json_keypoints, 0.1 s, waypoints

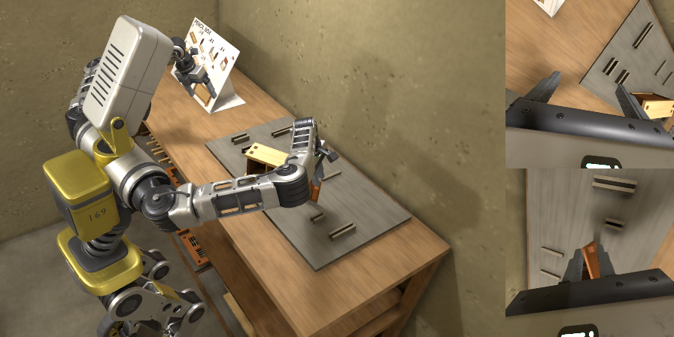R 560 -282 146, 27 -19 -94, -93 -30 -21, 25. L 517 276 207, 38 -15 -91, 27 -93 27, 99. Base. Camera -267 -839 1014, 52 55 -65, 75 -66 5
{"right": {"points": [527.6, -259.1, 259.7, 581.1, -275.3, 151.1, 539.0, -288.9, 141.8]}, "left": {"points": [471.9, 294.5, 316.3, 533.3, 220.8, 222.7, 501.2, 331.3, 190.9]}, "base": [0.0, 0.0, 0.000]}

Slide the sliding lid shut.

{"right": {"points": [524.0, -279.1, 246.6, 581.0, -287.8, 139.0, 539.0, -300.2, 127.3]}, "left": {"points": [472.5, 294.9, 316.7, 533.7, 220.9, 223.1, 500.5, 330.9, 190.6]}}
